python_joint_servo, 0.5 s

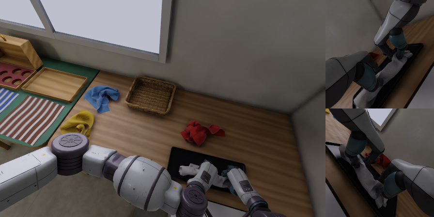R joints 101 76 -98 101 92 -13 -21, 733 -421 37, 29 7 -95, 77 57 28, 0, tips 21 49 153, 30 68 155, 6 65 154. L joints 87 -3 -85 88 5 -88 75, 699 -313 39, 29 6 -95, -95 17 -28, 0, tips 22 -49 151, 29 -69 154, 6 -67 153. Torso joints 411. Base. Camera 440 -192 777, 54 22 -81, 46 -89 7
right.servo_j([1.768, 1.333, -1.704, 1.757, 1.609, -0.226, -0.368])
right.gripper.move(0.000)
right.move_thumb(0.021, 0.049, 0.153)
right.move_index(0.030, 0.068, 0.155)
right.move_middle(0.006, 0.065, 0.154)
left.servo_j([1.525, -0.045, -1.481, 1.543, 0.083, -1.541, 1.305])
left.gripper.move(0.000)
left.move_thumb(0.022, -0.049, 0.151)
left.move_index(0.029, -0.069, 0.154)
left.move_middle(0.006, -0.067, 0.153)
torso.move(0.411)
base.move(0.000, 0.000, 0.000)

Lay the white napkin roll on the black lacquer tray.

right.servo_j([1.849, 1.251, -1.704, 1.674, 1.637, -0.530, -0.301])
right.move_thumb(0.023, 0.059, 0.150)
right.move_index(0.029, 0.058, 0.151)
right.move_middle(0.006, 0.062, 0.153)
left.servo_j([1.607, -0.031, -1.463, 1.485, 0.385, -1.471, 1.299])
left.move_thumb(0.022, -0.053, 0.150)
left.move_index(0.030, -0.064, 0.152)
left.move_middle(0.006, -0.067, 0.152)
